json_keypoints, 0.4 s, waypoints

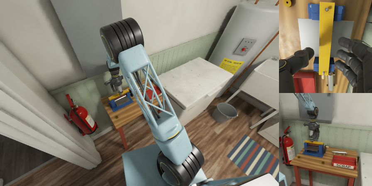R 732 189 176, 0 0 -100, 95 31 0, 50, tips 0 -38 176, 30 35 178, 0 35 178, -30 35 178. Camera 16 183 916, 64 -18 -75, -27 -96 0
{"arm": {"points": [731.9, 188.9, 296.5, 698.6, 178.2, 176.5, 765.2, 200.1, 176.5], "thumb": [0.0, -37.9, 175.9], "index": [30.3, 35.5, 178.1], "middle": [0.0, 35.5, 177.8], "ring": [-30.3, 34.7, 177.8]}}

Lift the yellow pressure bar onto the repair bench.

{"arm": {"points": [732.8, 188.8, 255.0, 699.5, 178.1, 135.0, 766.0, 200.0, 135.0], "thumb": [0.0, -37.3, 175.8], "index": [30.3, 35.8, 178.2], "middle": [0.0, 35.9, 177.9], "ring": [-30.3, 35.6, 177.9]}}
